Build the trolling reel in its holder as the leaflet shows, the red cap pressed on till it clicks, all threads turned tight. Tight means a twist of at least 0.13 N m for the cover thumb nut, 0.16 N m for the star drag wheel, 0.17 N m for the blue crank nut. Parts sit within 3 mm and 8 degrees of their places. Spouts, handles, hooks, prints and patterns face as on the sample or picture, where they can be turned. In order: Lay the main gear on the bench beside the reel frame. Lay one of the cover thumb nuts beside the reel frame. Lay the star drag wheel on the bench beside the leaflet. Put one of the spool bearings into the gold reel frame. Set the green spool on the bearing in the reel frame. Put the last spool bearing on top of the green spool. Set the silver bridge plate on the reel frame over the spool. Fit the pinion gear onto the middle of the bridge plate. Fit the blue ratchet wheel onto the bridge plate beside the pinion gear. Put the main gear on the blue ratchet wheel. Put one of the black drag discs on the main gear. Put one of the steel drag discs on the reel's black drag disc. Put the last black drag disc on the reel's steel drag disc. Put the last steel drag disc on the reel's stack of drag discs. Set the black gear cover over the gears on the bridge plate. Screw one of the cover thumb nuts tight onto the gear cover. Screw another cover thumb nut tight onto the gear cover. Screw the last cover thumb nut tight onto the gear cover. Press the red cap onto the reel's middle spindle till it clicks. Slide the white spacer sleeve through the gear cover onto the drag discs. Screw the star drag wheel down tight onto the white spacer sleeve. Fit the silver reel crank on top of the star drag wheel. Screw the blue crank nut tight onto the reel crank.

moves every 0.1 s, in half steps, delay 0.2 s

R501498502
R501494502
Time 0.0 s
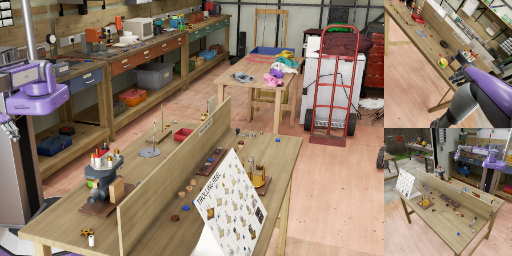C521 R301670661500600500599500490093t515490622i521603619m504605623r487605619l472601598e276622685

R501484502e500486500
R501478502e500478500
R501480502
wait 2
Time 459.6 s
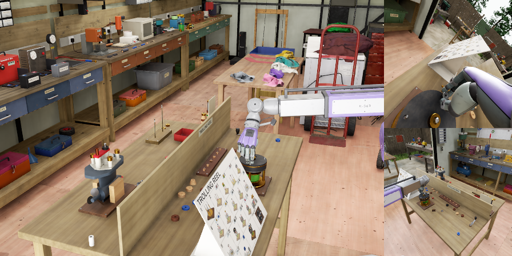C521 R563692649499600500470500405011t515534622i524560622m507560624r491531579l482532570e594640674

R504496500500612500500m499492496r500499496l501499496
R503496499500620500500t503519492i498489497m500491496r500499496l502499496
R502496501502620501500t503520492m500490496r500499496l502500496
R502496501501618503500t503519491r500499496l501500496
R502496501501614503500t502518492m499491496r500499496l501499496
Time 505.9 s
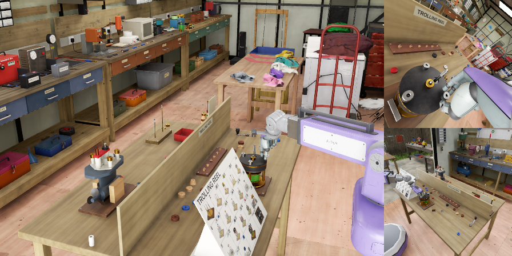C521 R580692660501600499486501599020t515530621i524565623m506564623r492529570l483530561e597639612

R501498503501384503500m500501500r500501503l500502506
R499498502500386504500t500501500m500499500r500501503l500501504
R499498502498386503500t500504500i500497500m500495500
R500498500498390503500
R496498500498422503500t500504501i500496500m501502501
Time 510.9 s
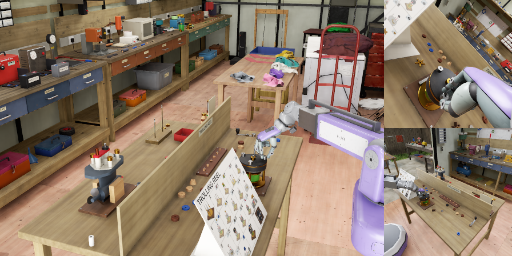C521 R580692661500600501400500503013t515533623i524560622m506561623r492532578l482532570e615639639

R499498497500614500500t502515494i499493498m499493497
R498498499500618500500r500499496l502499496
R498498499502618501500r500499496l502500496
R498498499502618501500t503512496r500499496l501500496
R498498499503616499500i499493498r500499496l501499496
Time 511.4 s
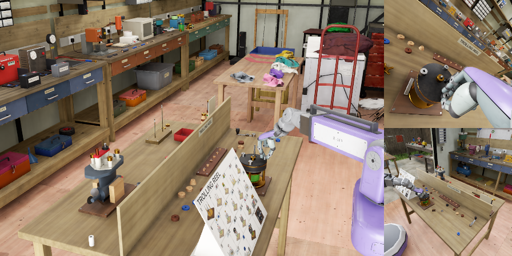C521 R580692661501600499435502576009t514535621i524559622m506560622r492530574l483531565e611639622

R497498501501616498500m500493497r500499496l500499496
R497496501501618498500t503511496i498493498r500499496l500500496
R499496502501618498500r500499496l500500497
R500498500501618498500r500499496
R500498500501618498500r500500496l500500499
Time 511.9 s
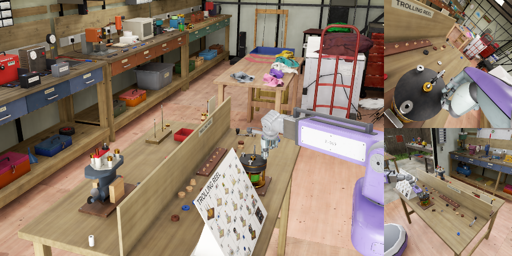C521 R580692661499600499526501596009t514536621i524559622m506560622r492529568l483531559e593639612

R500498500501616498500
R500498500499616497500
R500498500498618499500
R500496500498596499500
R500496500498552499500
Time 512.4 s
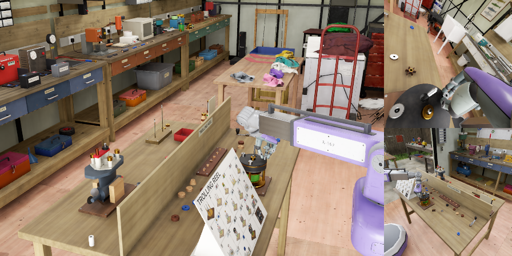C521 R580692661499600501595501532009t515535621i524559622m506560622r492529565l483531557e572639626

R501496498498516499500
hold
Rt500511496r500500498
Rt500508497i499494499m500496498
R501498498500502500500t500503499i500498499m500498499r500500499
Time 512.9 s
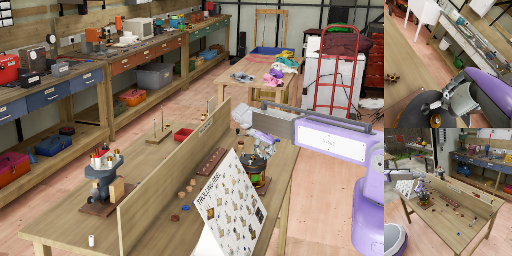C521 R580692661500600500600500499009t516535621i523559622m506559622r492529565l483531557e567640637

R501498498500496500500t501500500i500501500m500501500r500500501
R501498498500460500500t500499500
R499498497500418500500t500499500i500503500m500501500
R501498498500392500500t500499500i500503500m500501500
R501498498502384501500t500498500i500503500m500502500
R501498498502384501500i500500499
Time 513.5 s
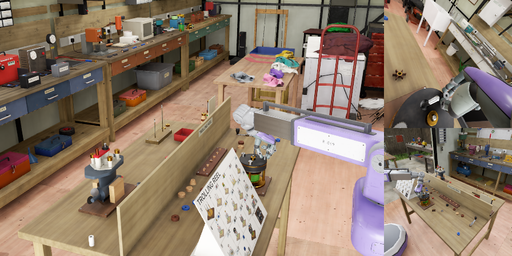C521 R580692661499600500597501524012t516534621i524561623m506561622r492529566l483531557e569639631

R501498498502384501500i500499500
R501498498502386501500i500497500
R503500499502386501500
R501500498501384503500t500499500i500499500r500500501l500500501
R502498501501384503500r500500502l500500502
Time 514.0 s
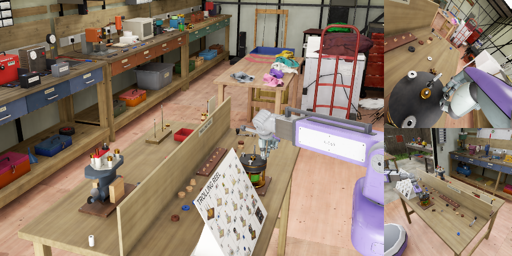C521 R580692661500600499534501594016t516532621i524562622m506563622r492529566l483531557e588639613

R502496501501384503500
R502498501501386503500l500500502
R502498501501386503500i500501500m500501500r499500503l500500504
R501498503500384504500t499501500m500499500r499503510l499502512
R499498502498384503500t500504501i500498500m500496501
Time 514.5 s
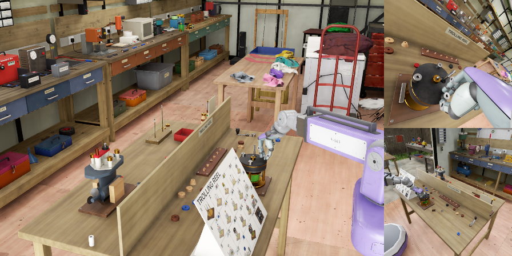C521 R580692660502600499449502586016t516531621i524561622m506563622r492529567l483531559e608639618

R499498502498390503500i500498500
R497498498499422502500t500504500i500502500m501503500
R498498499497468501500t500503499i499501500m500498499
R499498497497532501500t501509496i499498499m500495498r500499497l501499498
R498500499497582501500t501514494i499494498m500492497r500499496l502499496
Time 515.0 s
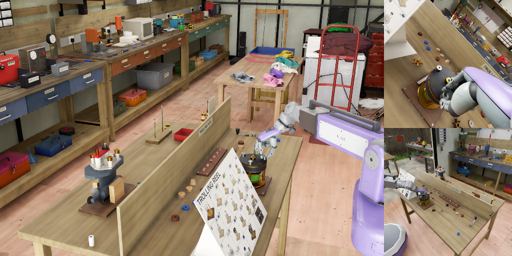C521 R580692661501600501400500506013t515533623i524561623m506560623r491532578l482532570e615639639

R498500496500610500500t501515494i499494499r500499496
R498498496500618500500t502514495m499493497r500499496l502500496
R498498496500616500500r500499496l502500496
R497498498502616501500t503514495r500499496
R497498498503616499500r500499496l501499496
